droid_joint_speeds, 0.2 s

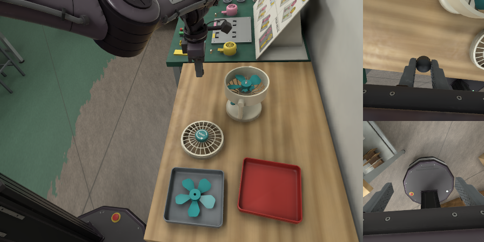R joints 1 -1 -39 94 1 -95 38, 375 21 935, 0 0 -100, 0 -100 0, 110. L joints 42 39 111 52 76 -36 29, 132 701 918, 0 -1 -100, 54 -84 1, 25. Torso joints 930. Base. Camera 518 230 1436, -46 41 -79, 78 61 -14

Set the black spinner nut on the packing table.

[0.00, 0.00, 0.00, 0.00, 0.00, 0.00, 0.00, 0.00, -0.65, -0.04, 0.32, -0.51, -0.64, -0.28, -0.63, 0.99, 0.000, 0.000, 0.000, 0.00]
